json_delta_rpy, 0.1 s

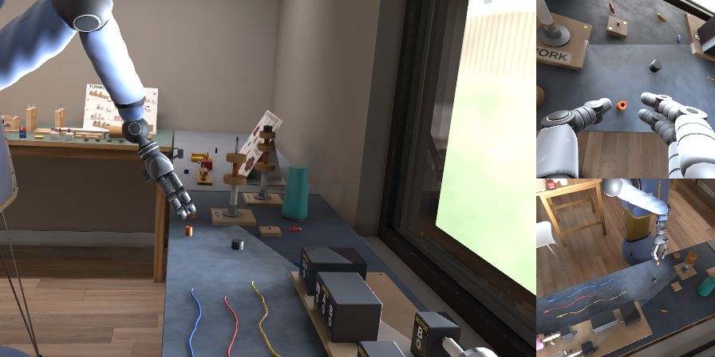R 715 -218 77, 55 -22 -80, 1 -96 26, 46, tips 0 -35 176, 15 34 178, -15 33 178. Base. Camera 684 -1747 529, 17 96 -22, 99 -15 7

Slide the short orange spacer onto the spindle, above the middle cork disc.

{"arm": {"position": {"x": 4.0, "y": -1.5, "z": -11.6}, "grip": 0.16, "thumb": {"thumb_x": 0.0, "thumb_y": 1.4, "thumb_z": 0.0}, "index": {"index_x": 0.0, "index_y": -1.3, "index_z": 0.0}, "middle": {"middle_x": 0.0, "middle_y": -2.5, "middle_z": 0.1}}}
